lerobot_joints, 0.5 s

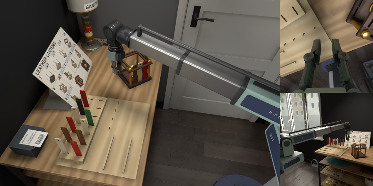R joints 21 95 208 208 0 -95 4, 862 -319 209, 0 0 -100, -43 -90 0, 22. Torso joints 626. Base. Camera 604 458 917, 12 -66 -74, -98 -19 1
{"j1.pos": 21.5, "j2.pos": 95.3, "j3.pos": 207.7, "j4.pos": 207.7, "j5.pos": 0.0, "j6.pos": -95.2, "j7.pos": 4.3, "grip.pos": 23, "t1.pos": 626.3, "forward.pos": 0.0, "left.pos": 0.0, "turn_left.pos": 0.0}

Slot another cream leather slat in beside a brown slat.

{"j1.pos": 11.9, "j2.pos": 95.1, "j3.pos": 226.8, "j4.pos": 226.8, "j5.pos": -0.2, "j6.pos": -95.0, "j7.pos": 0.1, "grip.pos": 23, "t1.pos": 626.3, "forward.pos": 0.0, "left.pos": 0.0, "turn_left.pos": 0.0}
